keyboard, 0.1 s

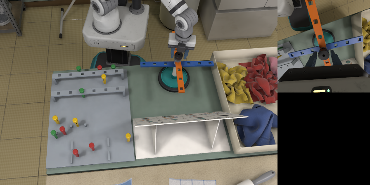R 189 1012 781, 0 100 0, 99 0 -13, 46. Camera 1208, 1 87 50, 100 -1 0

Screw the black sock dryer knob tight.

-
